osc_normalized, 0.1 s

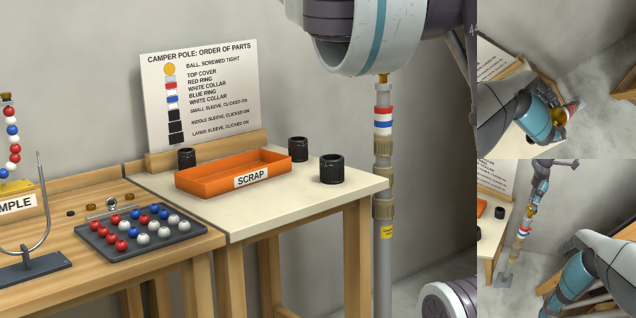R 539 -363 1166, 0 0 -100, 100 0 0, 119, tips 21 -14 152, 30 130 154, 6 130 155. L 805 -180 1111, -46 -22 -86, -78 -35 51, 42, tips 20 -25 153, 30 -87 154, 6 -88 154. Camera -815 522 1367, 95 -15 -29, -18 -98 -7

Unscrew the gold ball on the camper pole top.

[0.000, 0.000, 0.000, 0.000, 0.000, 0.000, -1.00, 0.000, 0.000, 0.000, 0.000, 0.000, 0.000, 0.000, 0.000, 0.000, 0.000, 0.007, 0.000, 0.000, 0.001, 0.307, 0.55, 0.000, 0.000, 0.000, 0.002, -0.008, 0.002, 0.000, 0.000, 0.000]
